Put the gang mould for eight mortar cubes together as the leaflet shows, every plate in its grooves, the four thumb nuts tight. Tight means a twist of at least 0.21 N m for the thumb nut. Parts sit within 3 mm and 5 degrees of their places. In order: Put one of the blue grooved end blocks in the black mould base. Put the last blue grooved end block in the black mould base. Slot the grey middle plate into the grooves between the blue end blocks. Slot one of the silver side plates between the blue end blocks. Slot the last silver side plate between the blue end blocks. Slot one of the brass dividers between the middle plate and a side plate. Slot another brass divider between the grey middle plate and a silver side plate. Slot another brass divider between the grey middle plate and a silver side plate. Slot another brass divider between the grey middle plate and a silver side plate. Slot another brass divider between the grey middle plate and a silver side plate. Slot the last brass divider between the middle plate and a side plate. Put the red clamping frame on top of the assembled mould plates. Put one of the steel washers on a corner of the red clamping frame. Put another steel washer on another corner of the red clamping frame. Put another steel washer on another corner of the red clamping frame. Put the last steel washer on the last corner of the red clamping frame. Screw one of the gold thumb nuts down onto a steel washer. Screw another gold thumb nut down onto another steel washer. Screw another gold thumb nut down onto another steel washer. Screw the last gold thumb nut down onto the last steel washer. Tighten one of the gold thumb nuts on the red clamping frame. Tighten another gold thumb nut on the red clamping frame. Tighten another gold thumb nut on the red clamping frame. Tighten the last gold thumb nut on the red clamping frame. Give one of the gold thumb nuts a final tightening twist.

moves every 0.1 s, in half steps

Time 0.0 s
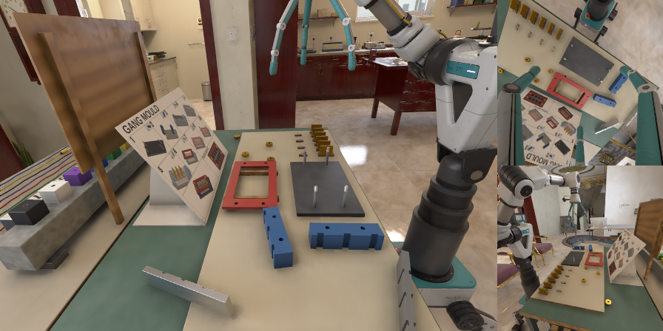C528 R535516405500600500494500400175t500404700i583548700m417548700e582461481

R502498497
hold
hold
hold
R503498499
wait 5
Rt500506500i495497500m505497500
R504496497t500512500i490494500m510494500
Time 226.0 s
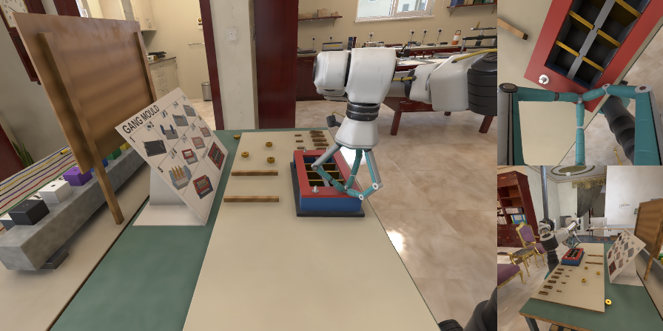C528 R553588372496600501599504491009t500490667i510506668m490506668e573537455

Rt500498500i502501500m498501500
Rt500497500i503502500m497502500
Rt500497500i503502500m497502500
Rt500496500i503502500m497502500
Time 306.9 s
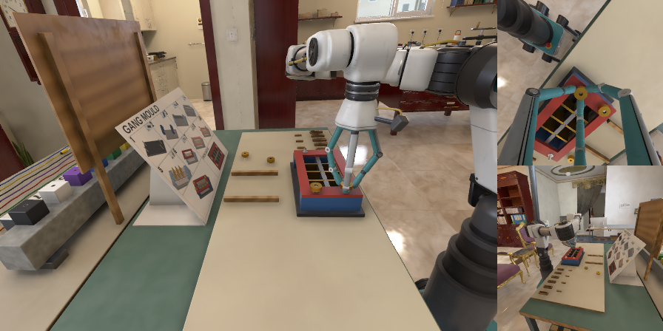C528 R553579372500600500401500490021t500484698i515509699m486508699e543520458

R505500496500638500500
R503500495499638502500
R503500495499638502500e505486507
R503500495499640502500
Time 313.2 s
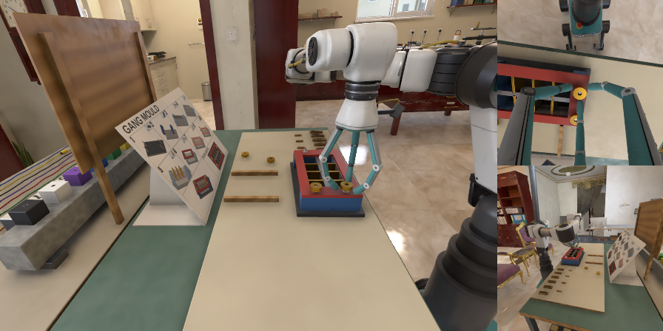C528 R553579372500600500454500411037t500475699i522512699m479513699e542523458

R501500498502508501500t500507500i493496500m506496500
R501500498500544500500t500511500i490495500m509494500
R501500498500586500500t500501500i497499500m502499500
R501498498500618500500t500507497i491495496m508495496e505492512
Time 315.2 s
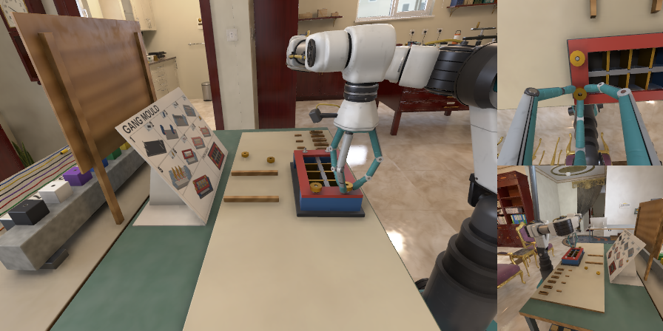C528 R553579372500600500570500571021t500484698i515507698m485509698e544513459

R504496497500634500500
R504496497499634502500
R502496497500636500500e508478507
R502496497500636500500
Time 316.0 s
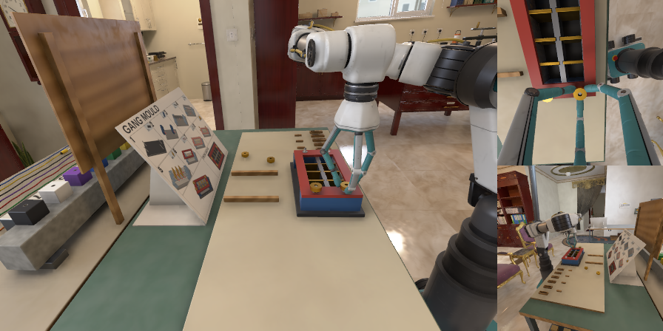C528 R553579372500600500571500429021t500484698i514508698m485509698e545507460

R502496497502628501500e507478504
R502496497502592501500
R500496496500550500500
hold
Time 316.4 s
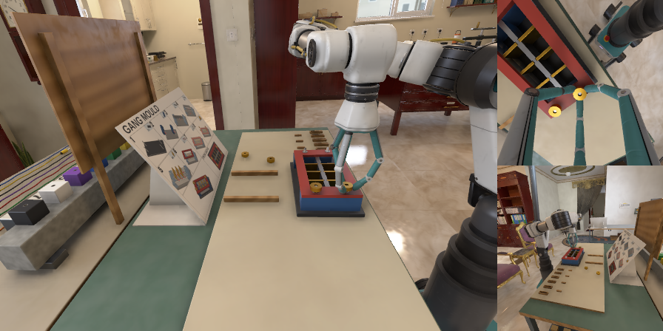C528 R553579372500600500529500404021t500483698i514508698m485508698e546503459

hold
hold
hold
Rt500508498i487496496m512493496
R499494497501492503500t500501500i500500501m500500501
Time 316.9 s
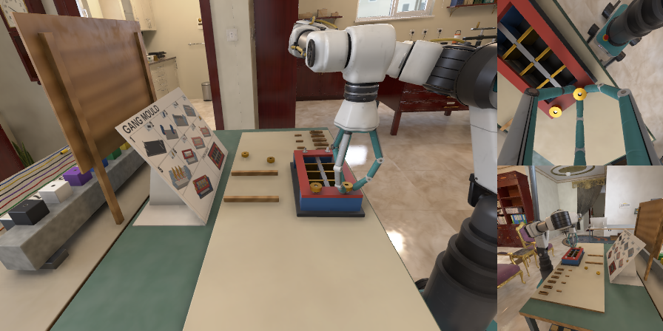C528 R553579372501600500527500404021t500483698i514508698m485508698e546503460

R501494498501456503500t500499500i501500500m499500500
R501496498500414500500t500499499i501501499m499501499
R501498498500382500500t500499499i501501499m498501499
R501498498500368500500t500498500i502501500m498502500
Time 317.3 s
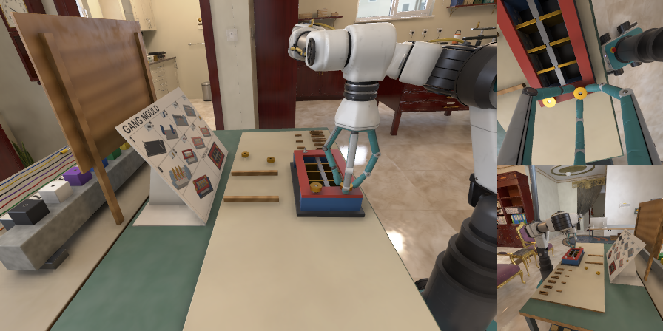C528 R553579372500600500569500427027t500481698i517510699m482509698e546505460

R504498497502366501500i502501500m498501500e498520508
R504498497502366501500
R504498497502366501500t500499500i502501500m499501500
R501498498500364500500t500498501m498501501
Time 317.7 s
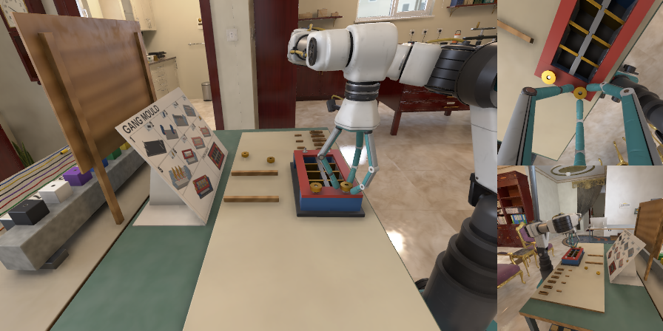C528 R553579372500600500600500497031t500478698i519511699m481511698e545509459

R501498498500364500500t500497501i502501501m498502501e501518507
R503498499500366500500
R503498499502366501500
R503498499502366501500t500499500
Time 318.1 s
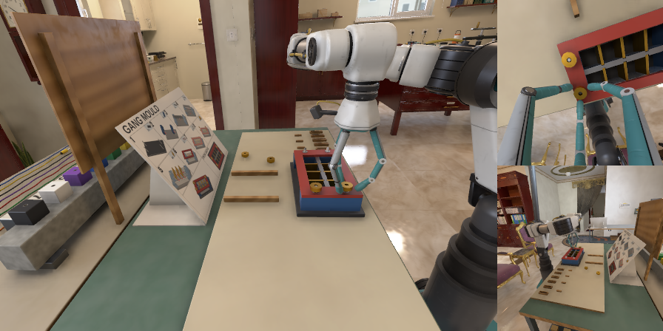C528 R553579372500600500573500569036t500476699i521512700m479512699e544512459

R503498499500364500500
R502498497500364500500i501500500e500518504
R502498497500366500500
R501498498502366501500
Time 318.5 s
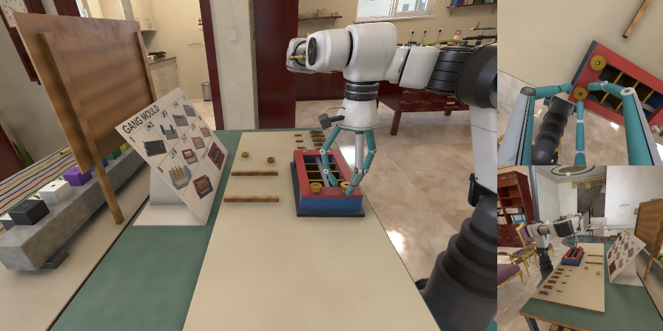C528 R553579372500600500503500600037t500475699i522512700m479512699e544515459

R503498499500366500500
R503498499500364500500e503512504
R503498499500364500500
R503498499502366501500
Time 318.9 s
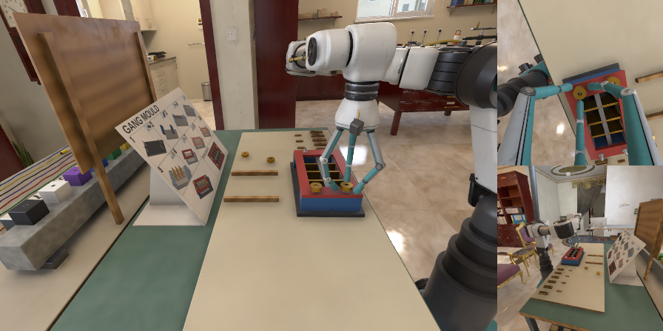C528 R553579372500600500431500572037t500475699i522512700m479512699e543517459

R504498497500366500500
R502498497500366500500
R502498497500364500500e501516503
R501498498502366501500
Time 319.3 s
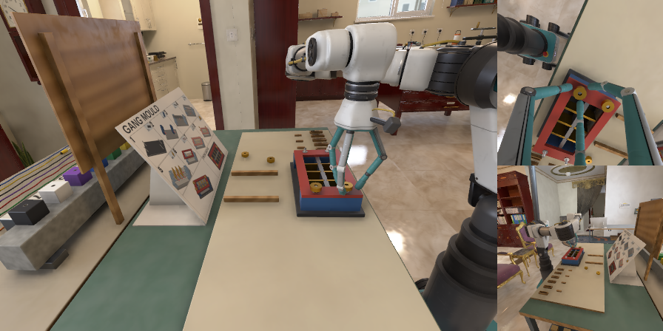C528 R553579372500600500400500503037t500475699i522512700m479512699e543520458

R503498499502366501500
R503498499502366501500
R504498497501364498500e501514503
R502498497501372498500
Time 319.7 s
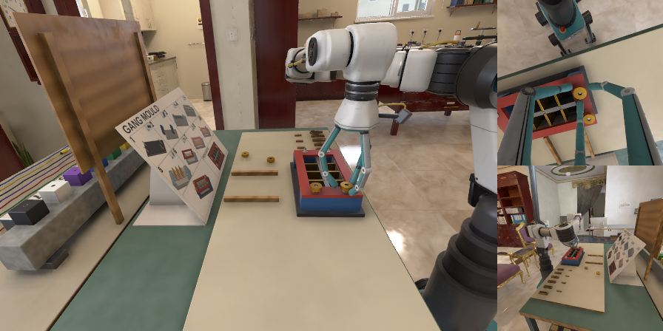C528 R553579372500600500427500431037t500475699i522512700m479512699e542522458

R501498498500408500500
hold
R503498499
R504498497502496501500
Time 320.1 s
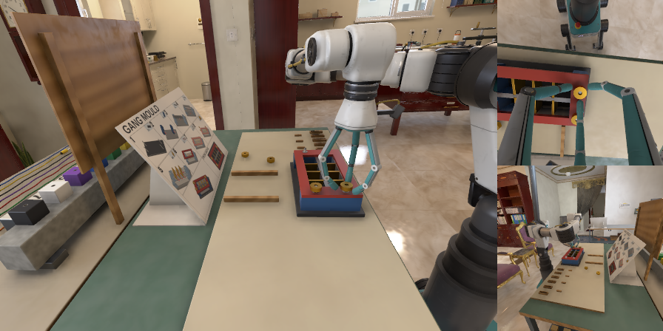C528 R553579372500600500451500413037t500475699i522512700m479512699e542523458

hold
hold
hold
R503500499t500505500i495497500m504498500
R503500499500508500500t500511500i490495500m509495500
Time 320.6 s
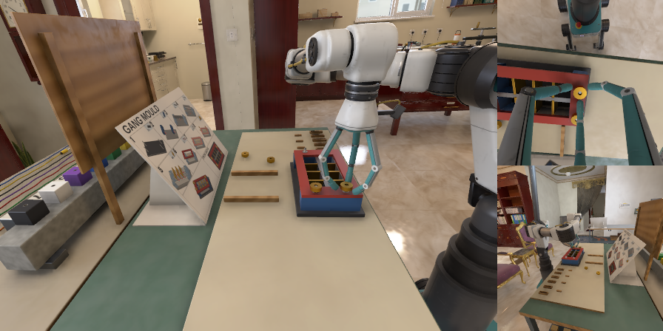C528 R553579372500600500452500413035t500476699i521511700m480512699e542523457

R503502499500544500500t500507500i494497500m505497500
R503500499500586500500t500504498i493496497m506496498
R501500498500616500500t500511496i483491493m514491494e506490510
R501498498500630500500t500512495i481491492m516489493
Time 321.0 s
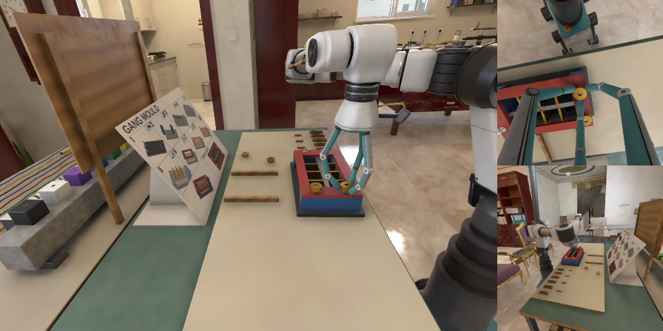C528 R553579372500600500428500430023t500482699i517508699m485510699e542522458

R503498499499634502500i481493493
R503498499499634502500t500512496i480492493m516489494
R503498499499634502500t500511497i482493494m515490494e506486510
R503498499500634500500
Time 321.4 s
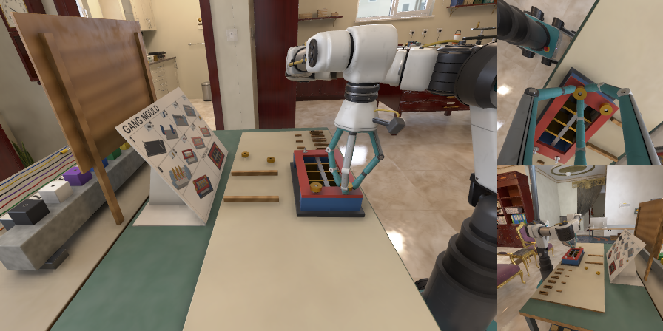C528 R553579372500600500400500510022t500483698i516507699m486509698e543520458

R503498499500636500500i482494494m514489494
R501498498500636500500t500512496i480493493m516488493
R503498499500636500500t500511497i481494494m514489494e507486513
R503498499499634502500t500513496i479492492m517488493
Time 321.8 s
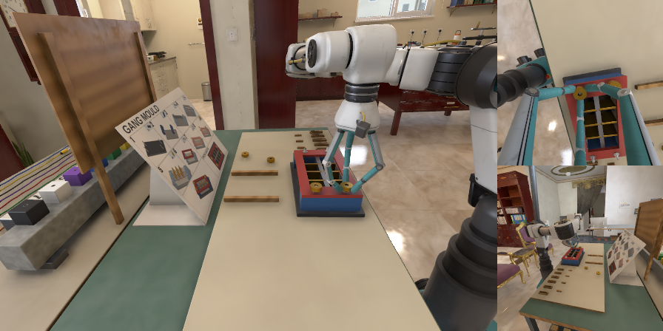C528 R553579372500600500437500577022t500483698i515508699m485509698e543518458

R503496499499634502500t500511497i482493494m515489494
R503498499500634500500
R504498497500636500500e505486507
R504498497500636500500
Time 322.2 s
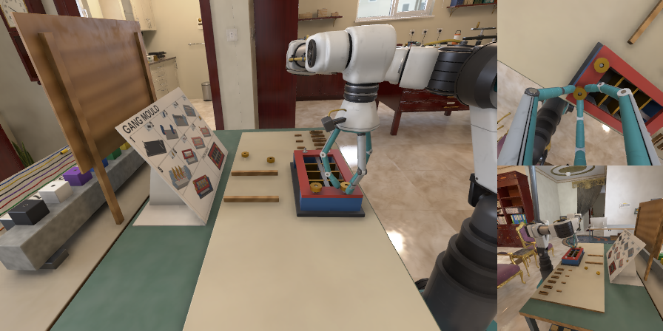C528 R553579372500600500510500600022t500483698i515508699m485509698e543516459

R504498497500636500500
R504498497500634500500
R504498497499634502500t500512496i481493493m516489493e507482508
R502498497499634502500t500511497i482494494m515490494
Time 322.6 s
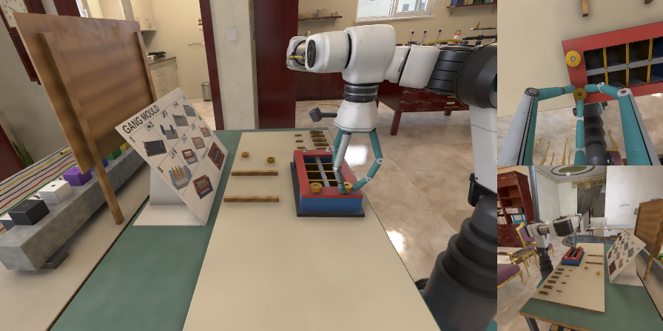C528 R553579372500600500577500564022t500483698i515508699m485509698e544513459

R502496497500636500500
R502498497500636500500
R501498498500636500500t500512496i481492493m516489493e507482504
R502498497500634500500t500511497i482493494m515489494
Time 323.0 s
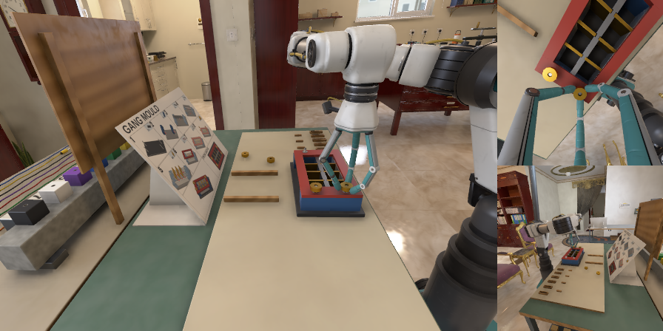C528 R553579372500600500600500490022t500483698i515509699m485509698e545510459

R502498497500634500500t500513496i480491493m518488493
R501498498500634500500t500511497i482493494m515489494
R501498498500636500500
R501498498500628500500t500513495i479491492m518488492e509480505
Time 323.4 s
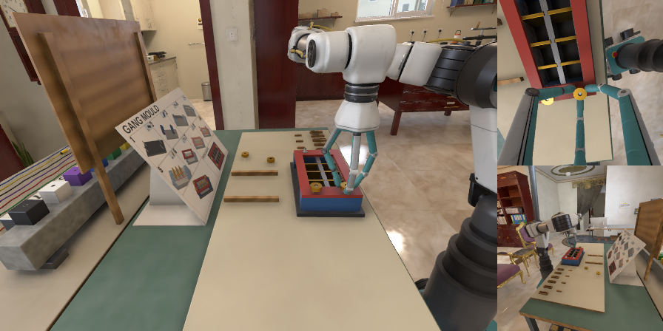C528 R553579372500600500564500423022t500483698i515508699m485509698e545507460

R501498498500592500500t500515495i477490491m520486491
Rt500513495i480491492m518488492
R501496498500518500500t500514495i477490491m520486491
Rt500512496i479492492m518487492
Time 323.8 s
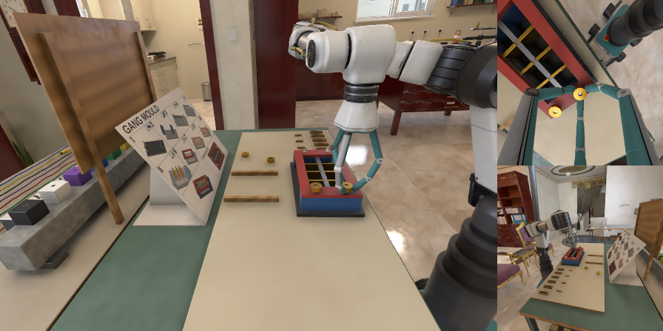C528 R553579372500600500528500404021t500484698i515508699m485509698e546504460

Rt500511497i480492493m516488493
Rt500513496i478491492m519487492
Rt500507498i489495496m510493496
Rt500500499i500499500m501500500
R501494498502474501500t500499500i501501500m499500500
R504496497502430501500t500499500i501501500m499501500
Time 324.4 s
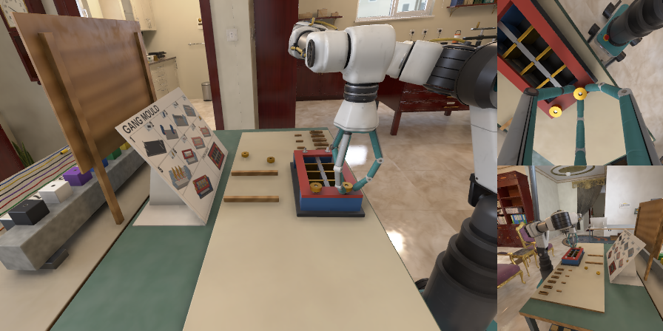C528 R553579372500600500530500405025t500482698i517509699m485510699e546504460

R504496497500390500500t500498500i501501500m498501500
R504498497500368500500t500497500i502501500m498501500
R503498499500360500500t500497500m498501500e499524506
R503498499500358500500t500498500i503502500m498501500
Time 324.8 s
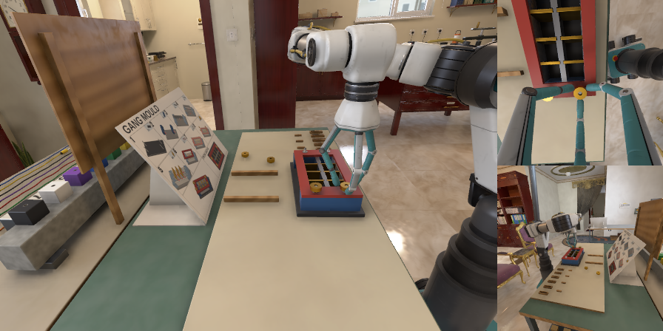C528 R553579372500600500578500437029t500479698i519510699m482511699e545508460

R504498497500356500500t500498501m497501500
R501498498500356500500t500498501e500518504
R501500498502356501500t500498501
R502498497500358500500
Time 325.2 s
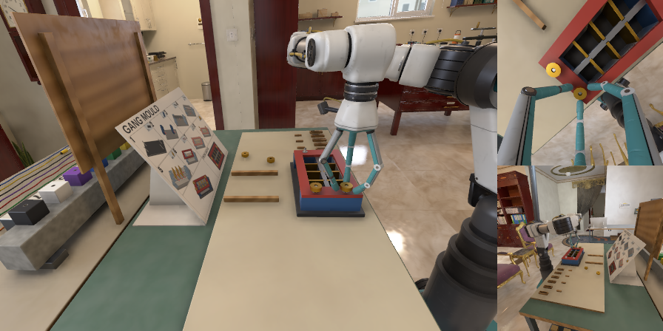C528 R553579372500600500597500526036t500476699i521512699m479512699e544511459

R504498497500358500500
R503498499500358500500m499501501
R503498499500358500500e501518507
R503498499500356500500
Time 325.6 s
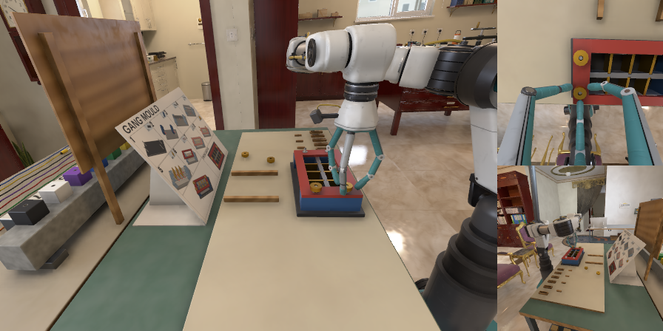C528 R553579372500600500546500589037t500476699i521512699m478513700e544514459

R501498498500356500500
R501498498500356500500
R502498497500358500500e500514500
R504498497500358500500
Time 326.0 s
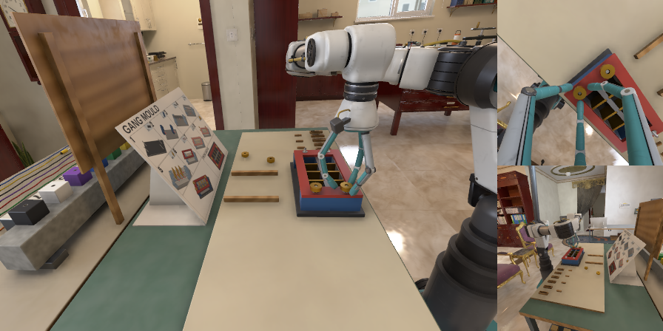C528 R553579372500600500465500594037t500476699i521512699m478513700e543517459

R504498497500358500500
R503498499500356500500
R503498499500356500500e502514505
R501498498500358500500
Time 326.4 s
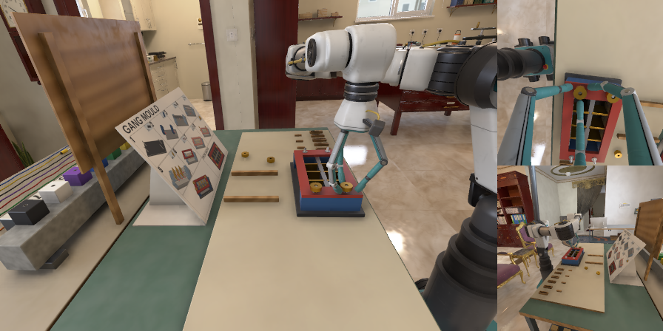C528 R553579372500600500412500547037t500476699i521512699m478513700e543520458

R501498498500358500500
R501498498500358500500
R503500499502356501500e501514503
R504498497500356500500
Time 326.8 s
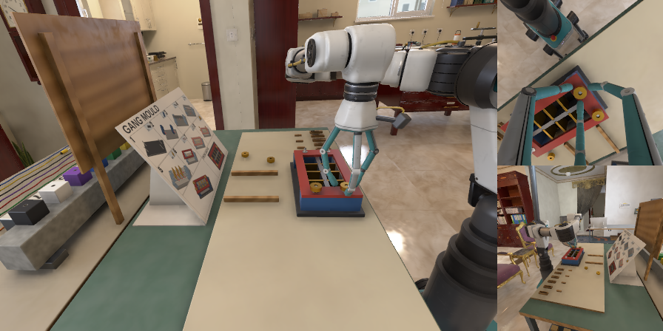C528 R553579372500600500410500457037t500476699i521512699m478513700e542522458

R504498497500382500500
R504498497500426500500
hold
hold
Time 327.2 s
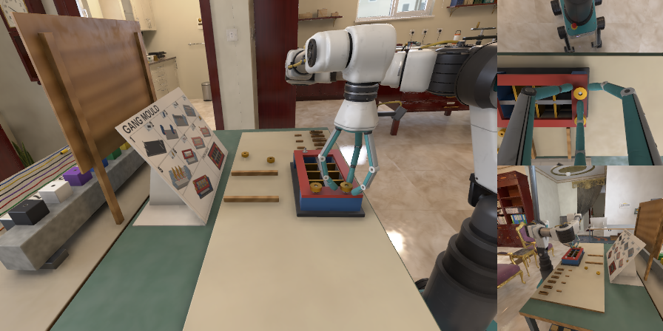C528 R553579372500600500444500417037t500476699i521512699m478513700e542523458

hold
hold
R501500498t500503500i498499500m503498500
Rt500508500i493496500m508495500
Rt500501500i498499500m502499499
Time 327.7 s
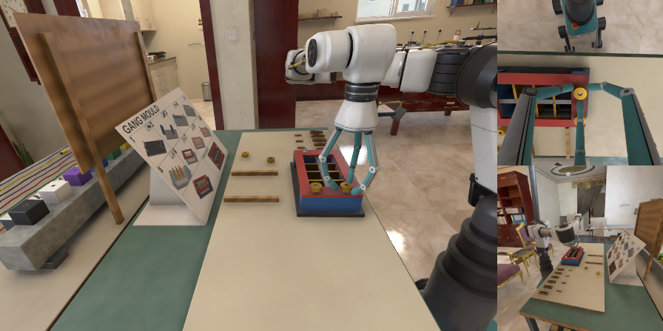C528 R553579372500600500444500417030t500479699i519511699m481511700e542523458

R501498498500508500500t500511497i486492496m515491495
R501498498500546500500t500525490i468482485m531482485
R501498498500590500500t500538482i453473472m546473473
R504498497500624500500t500539481i451472470m547471471e505486507
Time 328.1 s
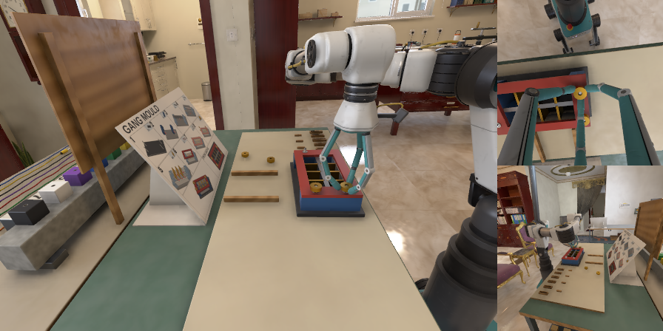C528 R553579372500600500428500431020t500484698i515508698m488510698e542523458

R504498497500638500500t500538482m545470471
R502496497500642500500m544469472
R502496497500644500500t500537483
R502496497500644500500e505486507
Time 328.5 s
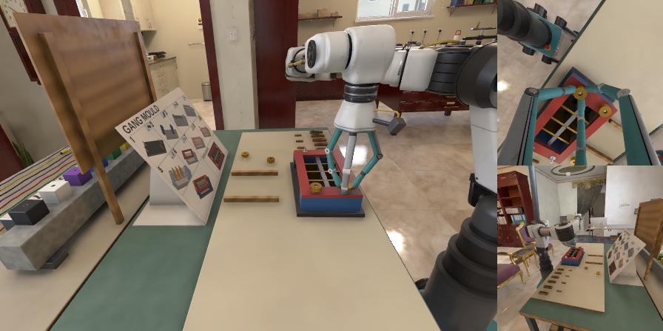C528 R553580372500600500400500494019t500484697i514508698m488510698e543521458

R502498497500644500500
R502496497500642500500
R501496498499642502500
R501496498500644500500m544468471e507484508
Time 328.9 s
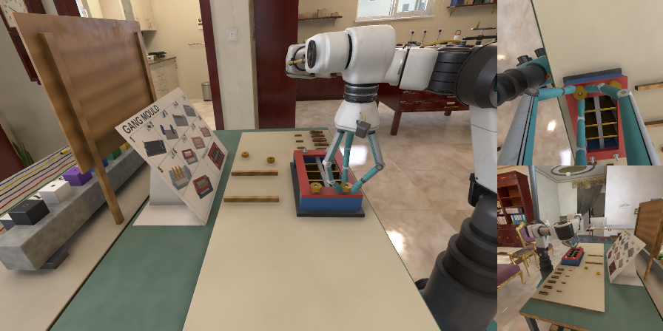C528 R553580372500600500428500570019t500484697i514509698m488510698e543519459

R501496498500644500500
R501496498500644500500
R501498498500638500500
R502496497500614500500e506484506
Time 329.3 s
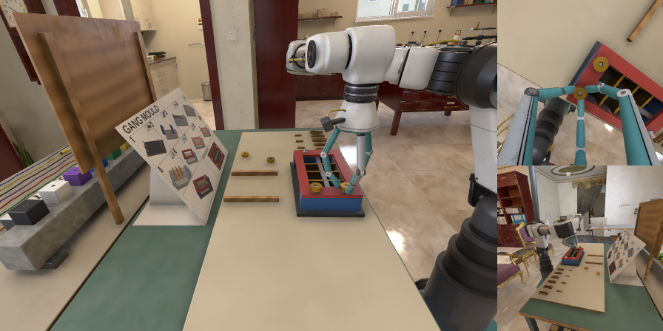C528 R553580372500600500504500600019t500484697i513509698m487509698e543516459

R501496498500586500500
R501496498502566501500
R501496498501558503500
R501496498499554502500
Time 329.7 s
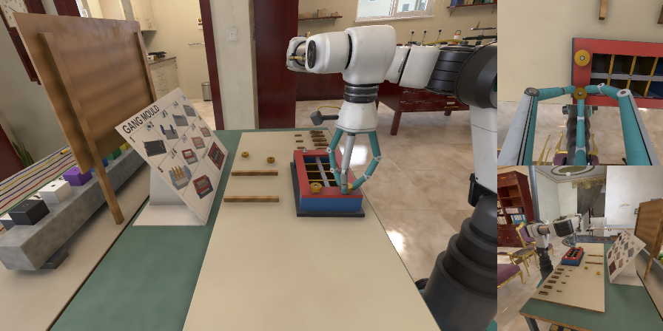C528 R553580372500600500556499583019t500484697i513509698m487509698e544514459

R501496498499554502500
R501496498500554500500i454471471m544467471
R501496498500554500500
R501496498500554500500
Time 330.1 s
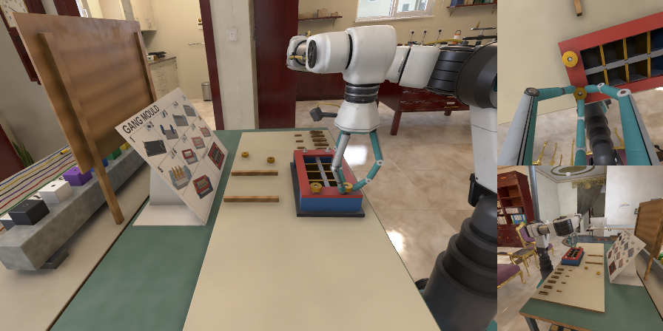C528 R553580372500600500579500561019t500484697i514508698m487509698e544513459

R501496498500554500500
R501496498500554500500
R501496498502554501500
R500496500501554503500i452473470m542465471e505490507
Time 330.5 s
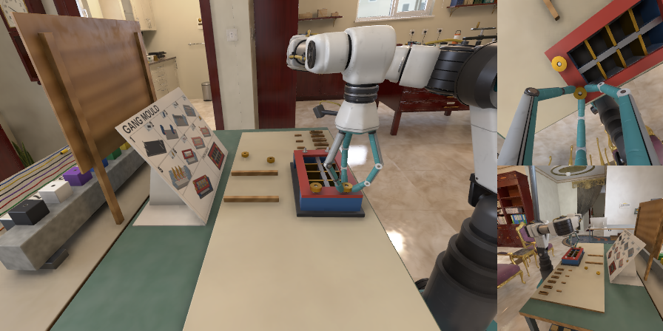C528 R553580372500600500594499534020t500484697i515507698m489510698e544513459

R500496500501552503500
R500496500499542502500
R500496500500530500500i451475470m540463471
R500496500500522500500
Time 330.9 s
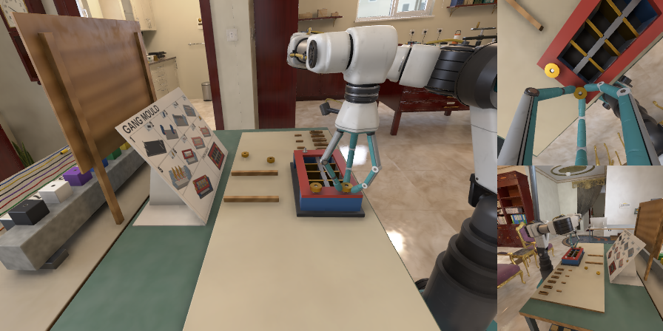C528 R553580372500600500600500509020t500484697i516506698m490511698e544511459

R500496500500520500500
R500496500500520500500i449476470m539462471
R500496500500518500500
R500496500500518500500i449477470m538461471
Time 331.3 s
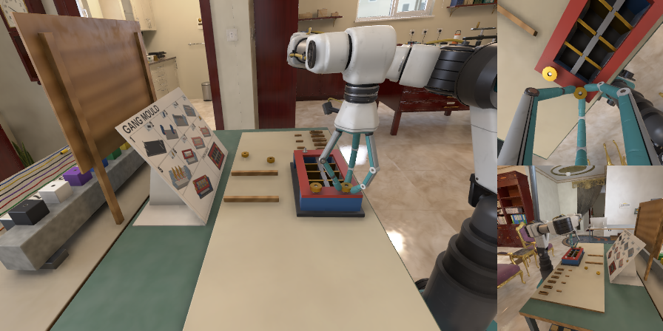C528 R553580372500600500600500498020t500484697i516506698m490511698e544511459

R503498499500496500500
hold
Rt501537483i449478470m538460470
hold
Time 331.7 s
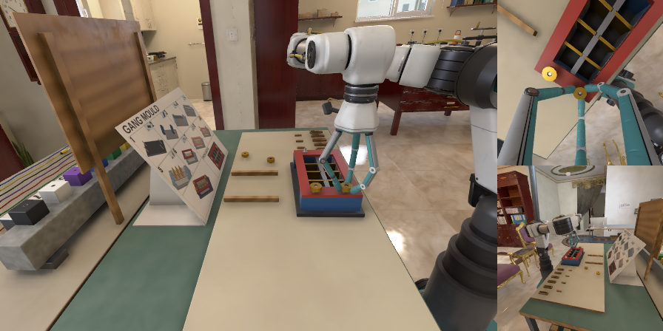C528 R553580372501600500600499500019t500484698i515507698m489510698e544511459

hold
R501496498t500525491i465485484m529477484
R500496500t500506498i491496497m507493497
Rt500499500i501500500m499500500
Rt500498500i501500500m499500500
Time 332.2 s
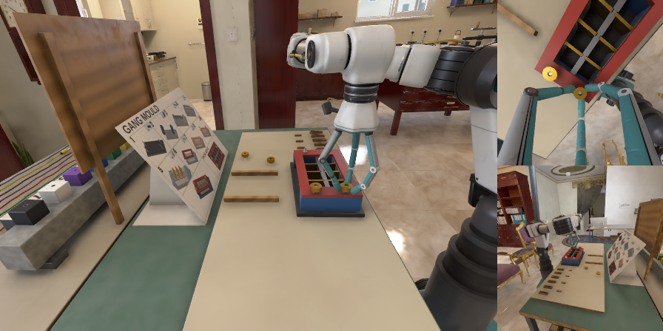C528 R553580372500600500600500500024t500482698i517508699m486511698e544511460

Rt500498500i501501500m499500500
Rt500498500i501501500m499500500
Rt500497500i502501500m498500500
Rt500499500m498500499
R503486499t500498501i504502500m495501500
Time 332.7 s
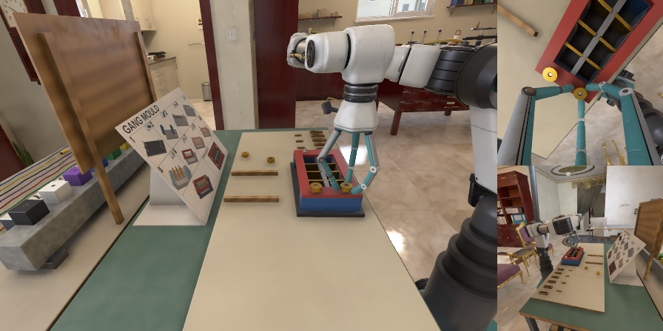C528 R553579372500600500600500500029t500479698i519509699m484512699e544511460

R502466501500496500500t500497501i504503500m495501500
R491452511500488500500t500496501m495501501
R477452533500476500500
R457460561500462500500m498500501
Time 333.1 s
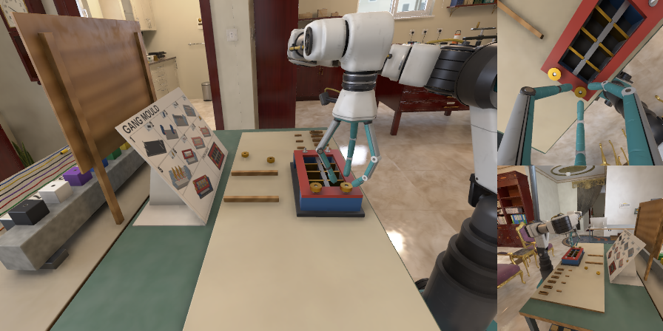C528 R551573374500600500600500506038t500475699i523512699m478513699e546509462

R438472587500450500500t500499500i500501500
R426482603502442501500
R420490611502438501500e567522593
R419494613502436501500
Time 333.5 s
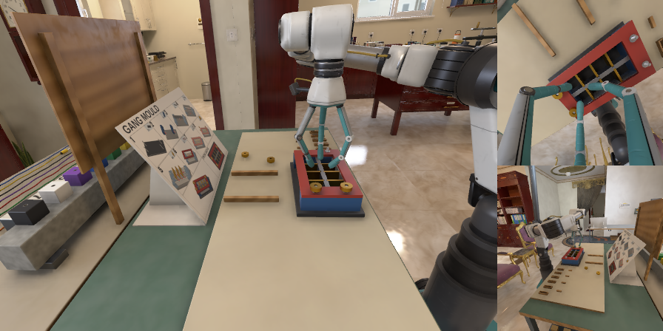C528 R540570390501600500593499536040t500474699i523513699m477513700e555513476

R419494613502434501500
R419496613501434503500
R419498613501434503500
R419498613501434503500
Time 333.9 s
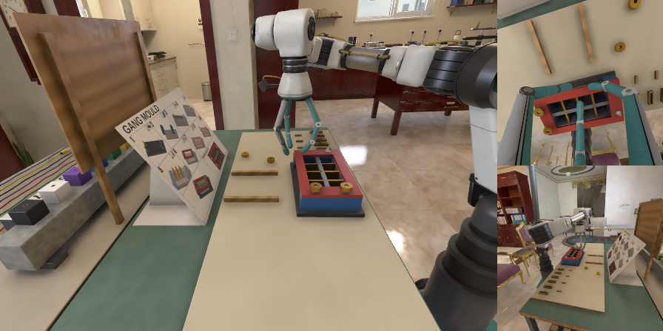C528 R526570409500600499573500568040t500474699i523513699m477513700e565516487

R419498613502434501500
R419496613502434501500
R419498613502436501500e530502524
R419502613501436503500
